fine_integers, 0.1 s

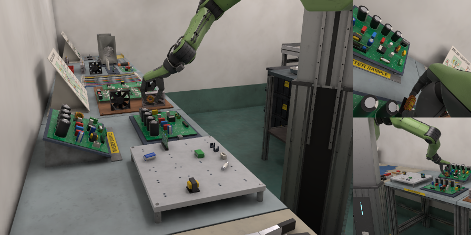R 302 -553 83, 0 -19 -98, 53 -83 16, 15, tips 16 26 124, 16 67 125, 7 45 63, -10 43 56. Base. Camera 1176 263 414, -74 -58 -33, -61 79 -2
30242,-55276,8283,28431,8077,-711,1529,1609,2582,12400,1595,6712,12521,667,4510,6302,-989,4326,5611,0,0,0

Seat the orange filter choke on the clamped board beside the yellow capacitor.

26245,-55643,7076,28398,7932,-2103,47,1744,4470,11889,1824,4826,11945,670,4434,6382,-988,4334,5613,1,0,1
